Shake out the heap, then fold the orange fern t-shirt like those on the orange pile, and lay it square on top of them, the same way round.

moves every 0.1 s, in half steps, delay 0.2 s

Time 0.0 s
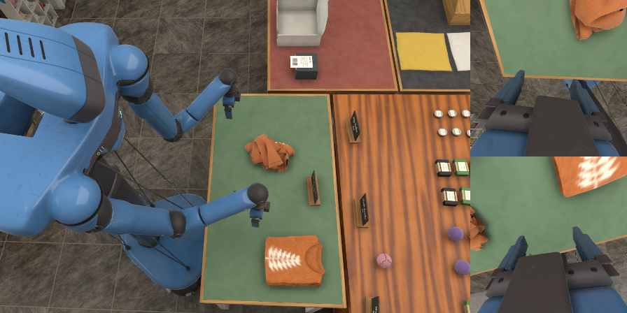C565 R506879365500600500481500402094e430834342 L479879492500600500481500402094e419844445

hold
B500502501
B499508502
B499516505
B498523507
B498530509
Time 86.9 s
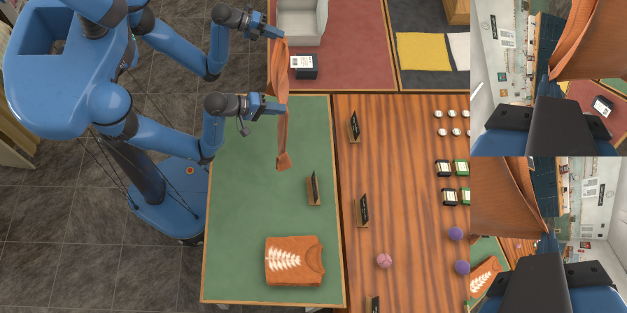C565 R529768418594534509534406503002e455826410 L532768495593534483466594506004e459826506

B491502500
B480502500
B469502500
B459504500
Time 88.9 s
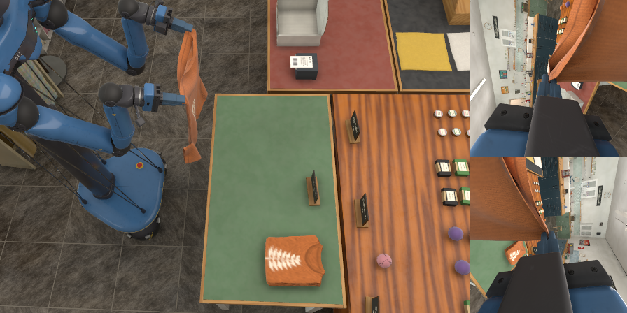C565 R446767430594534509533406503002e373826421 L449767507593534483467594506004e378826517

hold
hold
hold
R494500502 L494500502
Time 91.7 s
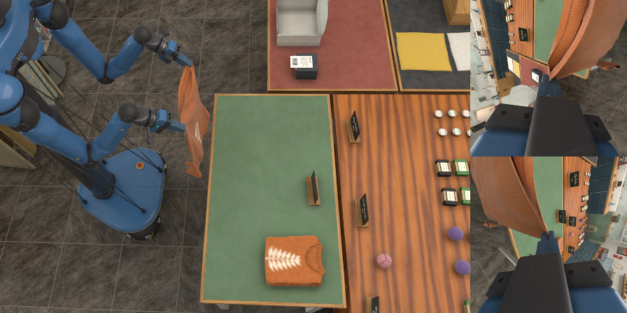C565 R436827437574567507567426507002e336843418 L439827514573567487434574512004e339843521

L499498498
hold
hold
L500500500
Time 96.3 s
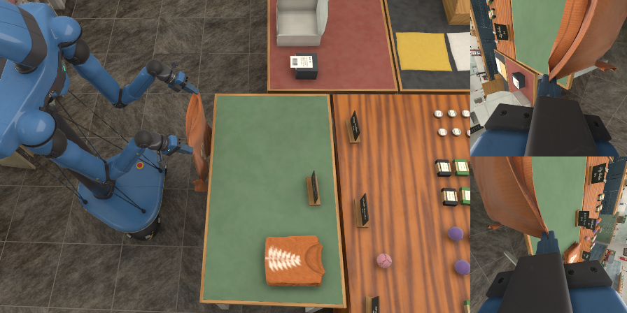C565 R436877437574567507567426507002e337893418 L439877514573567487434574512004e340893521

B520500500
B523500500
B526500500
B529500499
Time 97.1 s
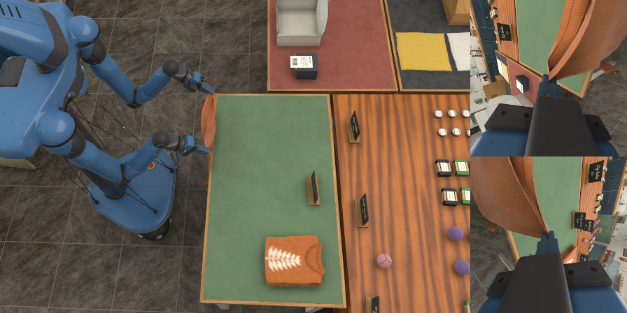C565 R455877436574567507567426506002e357893417 L459877513573567487434574512004e359893520

B539500500
B539500499
B539500499
B539500500
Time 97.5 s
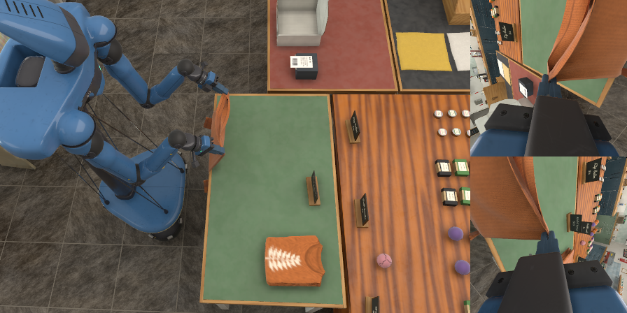C565 R472877435574567507567426506002e374893416 L476877512573567487434574512004e376893519

B538500500
B537500499
B536500499
B534500500
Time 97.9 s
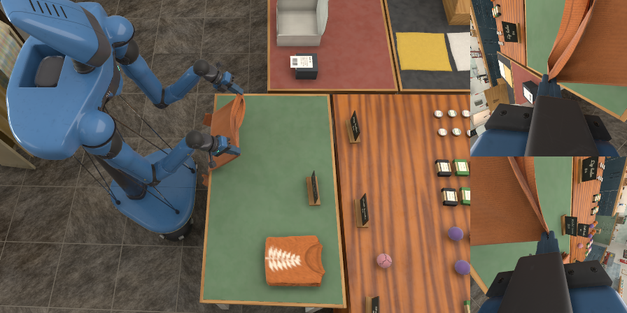C565 R490877434574567507567426506002e391893416 L494877511573567486434574512004e394893519

B532500500
B529500500
B526500500
B522500500
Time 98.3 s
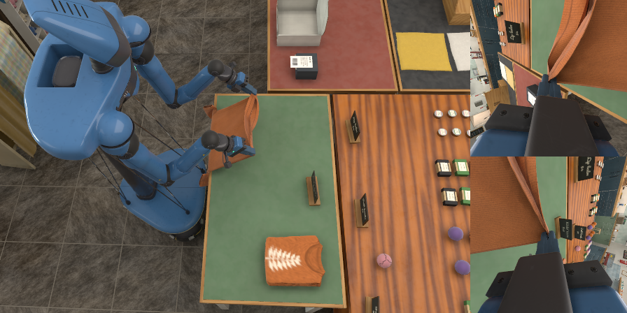C565 R505877433574567507567426506002e406893415 L509877510573567486434574512004e409893518

B518500500
B515500500
B511500500
B507500500
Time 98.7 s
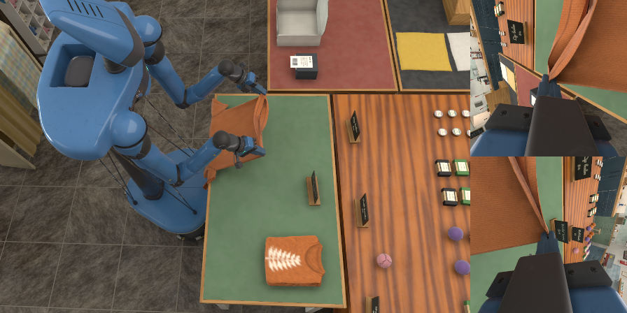C565 R516877433573567507567426506002e416893414 L519877510573567486434574512004e419893517

hold
hold
hold
hold
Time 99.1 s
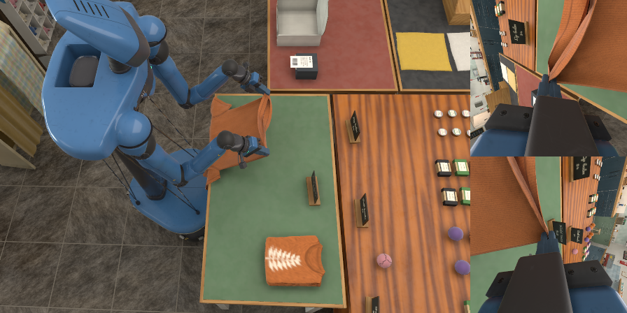C565 R519877433573567507567426506002e420893414 L523877510573567486434574512004e423893517

hold
hold
hold
hold
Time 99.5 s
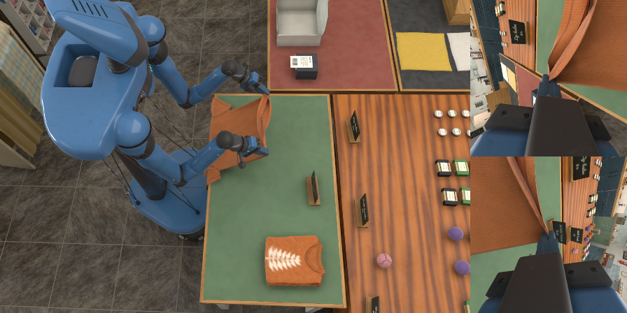C565 R518877433574567507567426506002e420893414 L522877510573567486434574512004e422893517

hold
hold
hold
hold
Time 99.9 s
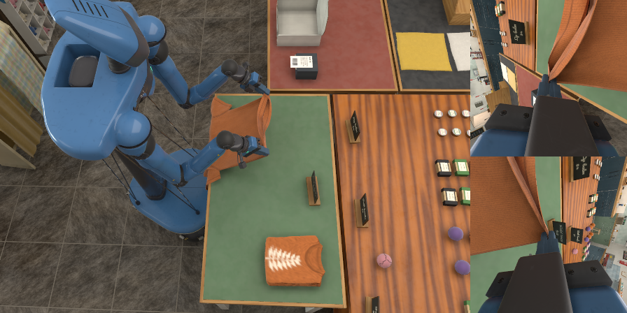C565 R519877433574567507567426506002e420893414 L522877510573567486434574512004e422893517

hold
hold
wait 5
R504508501501500502500 L504508501501500502500
R509516501499500504500 L509516501501500504500
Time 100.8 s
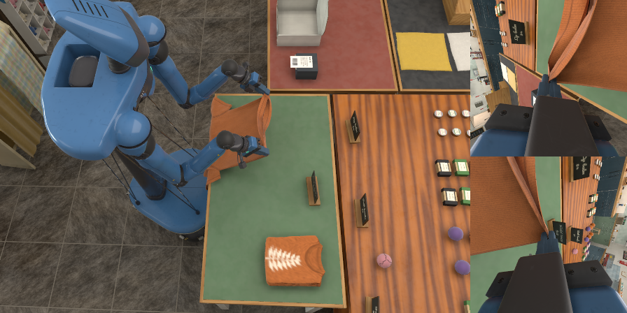C565 R519877433574567507567426506002e420893414 L522877510573567486434574512004e422893517

R513522500499500504500 L513522500502500506500
R515524499500500506500 L515524499500500506500
R516526499498500507500 L517524501500500506500
R519526500498500507500 L517526501502500506500
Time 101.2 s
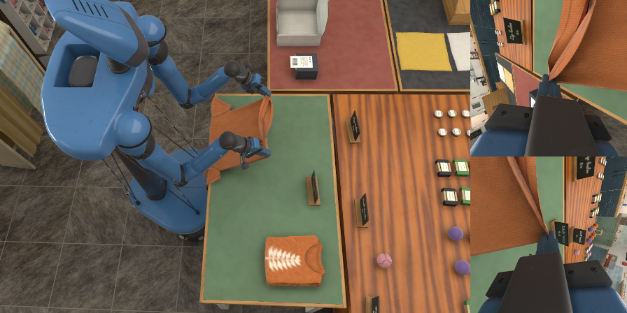C565 R521881433572570507569428506002e420893414 L525881510570570487432572513004e423893517

R520528502501500508500 L517528501502500508500
R520528502501500508500 L520530502501500508500
R523530499499500509500 L523532501501500508500
R525530498499500509500 L525530500502500508500
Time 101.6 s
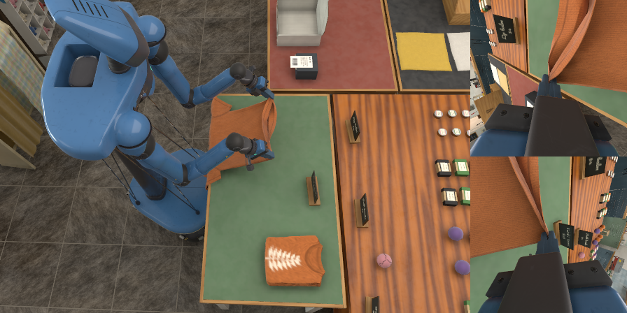C565 R525887433567574507573432507002e423892415 L529887510567574487428568514004e426893517

R525532500499500509500 L525530500502500508500
R525532500499500509500 L525532500501500510500
R527530499499500509500 L525530500501500510500
R529530499499500509500 L527530499503498510500
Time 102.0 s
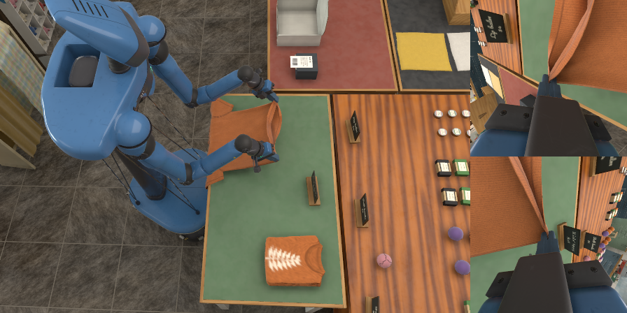C565 R531894433562578506578438507002e427891415 L534894510562578488423563514004e430892517

R529530499499498511500 L529530499503498510500
R529530499499498511500 L529530499501500510500
R531528498499500511500 L532530500502500512500
R531528498500502513500 L532528500502500512500
